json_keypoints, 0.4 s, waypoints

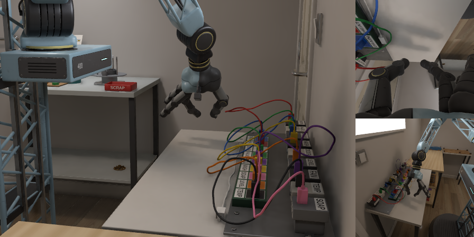R 512 95 102, 4 51 -86, -100 5 -1, 28, tips 0 -26 176, 30 124 157, 0 25 178, -30 125 157. Base. Camera 672 -1274 394, -17 96 -22, 98 18 0
{"arm": {"points": [507.8, 33.6, 205.3, 536.3, 93.8, 102.7, 488.6, 96.3, 102.0], "thumb": [0.0, -26.3, 176.0], "index": [30.3, 124.4, 157.0], "middle": [0.0, 24.7, 178.4], "ring": [-30.3, 124.7, 157.0]}, "base": [0.0, 0.0, 0.000]}

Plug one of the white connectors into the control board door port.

{"arm": {"points": [540.0, 33.3, 160.6, 568.0, 93.2, 57.6, 520.6, 95.7, 57.1], "thumb": [0.0, -26.9, 176.0], "index": [30.3, 124.3, 157.5], "middle": [0.0, 25.0, 178.6], "ring": [-30.3, 124.0, 157.4]}, "base": [-0.1, 0.0, 0.000]}
